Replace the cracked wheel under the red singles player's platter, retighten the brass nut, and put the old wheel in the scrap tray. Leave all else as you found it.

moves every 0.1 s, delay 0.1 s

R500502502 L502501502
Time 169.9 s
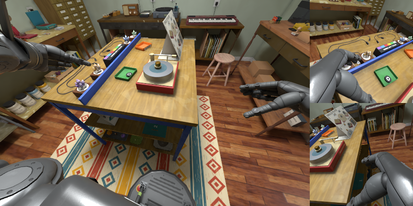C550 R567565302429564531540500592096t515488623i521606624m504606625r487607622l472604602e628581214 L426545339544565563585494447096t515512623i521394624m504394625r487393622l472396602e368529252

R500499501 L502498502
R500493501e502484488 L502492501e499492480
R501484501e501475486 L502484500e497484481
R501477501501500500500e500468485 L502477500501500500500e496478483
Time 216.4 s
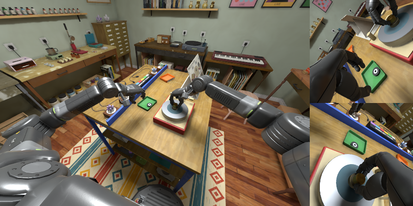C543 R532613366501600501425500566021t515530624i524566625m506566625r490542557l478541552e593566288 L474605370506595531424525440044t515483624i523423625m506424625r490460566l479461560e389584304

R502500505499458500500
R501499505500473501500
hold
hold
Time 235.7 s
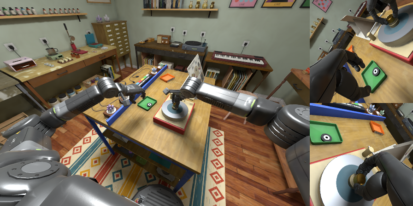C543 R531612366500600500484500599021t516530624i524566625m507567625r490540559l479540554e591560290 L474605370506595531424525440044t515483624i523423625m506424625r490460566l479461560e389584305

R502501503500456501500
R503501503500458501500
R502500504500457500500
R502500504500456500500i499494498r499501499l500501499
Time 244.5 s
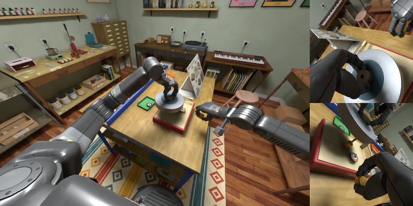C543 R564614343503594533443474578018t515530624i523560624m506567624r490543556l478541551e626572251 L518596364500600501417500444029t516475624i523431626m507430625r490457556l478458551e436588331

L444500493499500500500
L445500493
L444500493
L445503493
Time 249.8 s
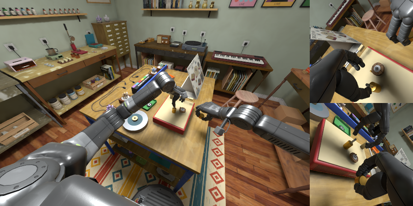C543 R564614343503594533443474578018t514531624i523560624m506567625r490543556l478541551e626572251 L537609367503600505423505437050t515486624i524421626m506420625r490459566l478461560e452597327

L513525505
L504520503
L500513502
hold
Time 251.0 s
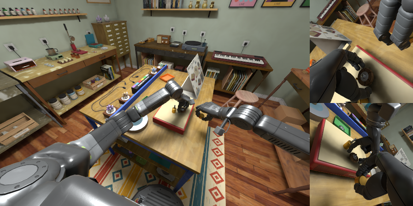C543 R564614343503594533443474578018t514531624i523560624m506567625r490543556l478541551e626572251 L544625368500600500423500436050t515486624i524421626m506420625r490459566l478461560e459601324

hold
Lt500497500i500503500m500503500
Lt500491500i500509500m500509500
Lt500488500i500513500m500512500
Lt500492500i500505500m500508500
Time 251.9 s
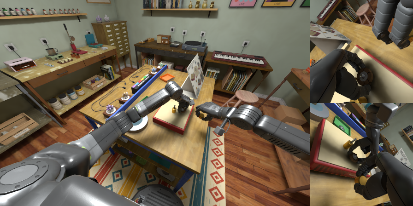C543 R564614343503594533443474578018t514531624i523560624m506567625r490543556l478541551e626572251 L544626368500600500423500436039t515480624i524426625m506426625r490459564l479461558e459601324

Lt501488498i499508499m500507499r500500497
Lr500500497l500500498
Lr500500497l500500498
Ll500500498
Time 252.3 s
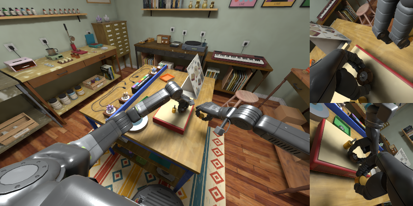C543 R564614343503594533443474578018t514531624i523560624m506567625r490543556l478541551e626572251 L544626368500600500423500436038t515479624i524427625m506427625r490460561l479461555e459601324

L500497502r500499497l500499498
L500489502
L500479502
L500474503r500499498l500499498
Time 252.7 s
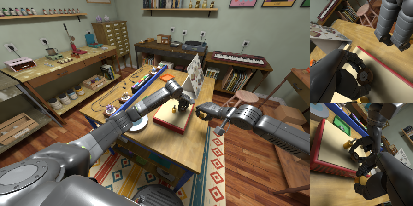C543 R564614343503594533443474578018t514531624i523560624m506567625r490543556l478541551e626572251 L544623368500600500423500436038t515479624i524426625m506427625r490459558l479460553e459600325

L498473505501499499500
L496473509502497498500
L490477515503494497500
L484481524506492495500
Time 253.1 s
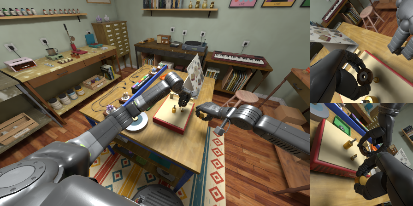C543 R564614343503594533443474578018t514531624i523560624m506567625r490543556l478541551e626572251 L543611370502600502425503434038t515480624i524427625m506427625r490458556l478459551e459596327

L477489533508489494500e474501502
Rt500512496m499491497 L473496539509486493500
L470501544508483493500
L468502549505482495500
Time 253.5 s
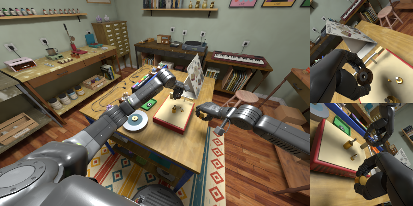C543 R564614343503594533443474578018t515531624i523560624m505567625r490543556l478541551e626572251 L534607383509599514437516424038t515480624i524427625m506427625r490458556l478459551e453595328

L467502551500482498500
L469502551495482501500
L472508548491483504500
L476518544489485505500
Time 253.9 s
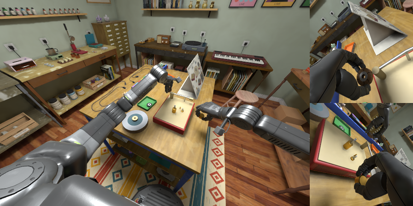C543 R564614343503594533443474578018t515531624i523560624m505567625r490543556l478541551e626572251 L521607402507599514459516410038t515480624i524427625m506427625r490458556l478459551e451593329

L481529537490488504500
L487536527493492503500
L493539518496495502500
L497541512498497501500
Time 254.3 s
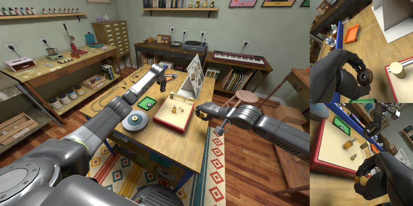C543 R564614343503594533443474578018t515531624i523560624m505567625r490543556l478541551e626572251 L513618414501600502472502404038t515480624i524427625m506427625r490458556l478459551e459585332

L499542510
L500542508499499500500
L500538507
L501532505
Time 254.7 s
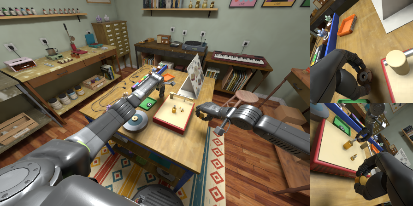C543 R564614343503594533443474578018t515531624i523560624m505567625r490543556l478541551e626572251 L512634416500600500475500403038t515480624i524427625m506427625r490458556l478459551e463587331

L501523505
hold
L502505506
hold
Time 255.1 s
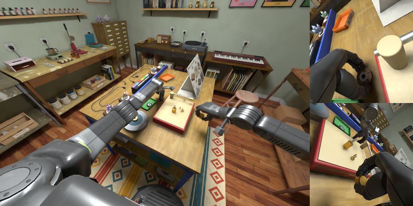C543 R564614343503594533443474578018t515531624i523560624m505567625r490543556l478541551e626572251 L512641416500600500475500403038t515480624i524427625m506427625r490458556l478459551e465589329

hold
Rt499511497
L502504505
L502505504
L502507504
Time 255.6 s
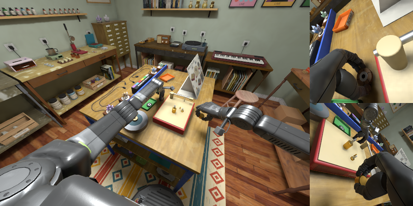C543 R564614343503594533443474578018t514531624i523560624m505567625r490543556l478541551e626572251 L512641416500600500475500403038t515480624i524427625m506427625r490458556l478459551e465589329

L502507505
L502508506
L502507506
L501503505
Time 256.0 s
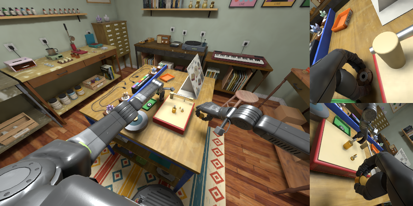C543 R564614343503594533443474578018t514531624i523560624m505567625r490543556l478541551e626572251 L512642416500600500475500403038t515480624i524427625m506428625r490458556l478459551e466590329

L501503505
Lt500487498r499499500l500499500
hold
hold
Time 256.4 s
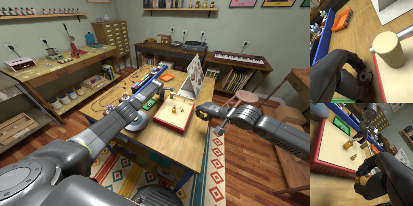C543 R564614343503594533443474578018t514531624i523560624m505567625r490543556l478541551e626572251 L512642416500600500475500403038t515480624i524427625m506428625r490458556l478458551e465590329

hold
Lt501489498i499506499m500505498
Lt500495499i500503499m500502499
Lt500501500i500499500m500499500
Lt500501500
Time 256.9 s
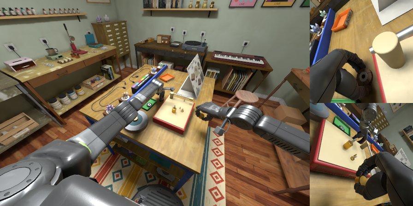C543 R564614343503594533443474578018t514531624i523560624m505567625r490543556l478541551e626572251 L512642416500600500475500403038t514480624i524427625m506427625r490457556l478458551e465590329

Lt500502500i500498500m500498500
Lt500502500i500498500m500498500
L502503506t500504500i500496500m500496500
Li500497500
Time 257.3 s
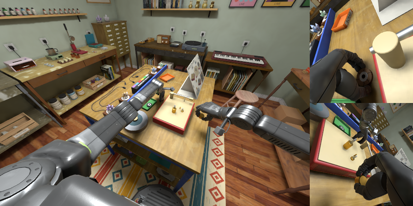C543 R564614343503594533443474578018t514531624i523560624m505567625r490543556l478541551e626572251 L512642416500600500475500403042t514482624i524425625m506425625r490457556l478458551e465590329

Rt498511496i500498499m501491497 Lt500504500
Lt500501500
hold
L501496505t500499500
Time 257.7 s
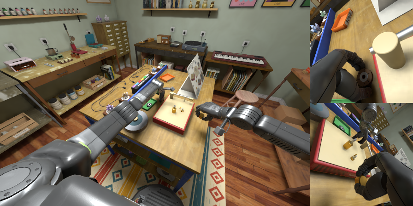C543 R564614343503594533443474578018t513531623i523559624m506568625r490543556l478541551e626572251 L512642416500600500475500403049t514486624i524422625m506422625r490457556l478458551e466590329

L501487505
L499477504500501500500r500502502l500501501
Rt501511497 L496472500501502500500t501501500i500499500m500498500r500501504l501502505
L485474491502505500500r501503505l500501503
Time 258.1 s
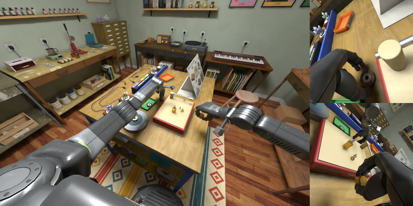C543 R564614343503594533443474578018t513531623i523559623m506568625r490543556l478541551e626572251 L512637415500600500474500403048t514485624i524422625m506422625r490458557l478458551e464589330

L474482481503509499500r500501506l501501505
R500501502 L462491473502513499500l501501504
L457497469500515500500r500499503
L461506471497514501500r500500502l500500502
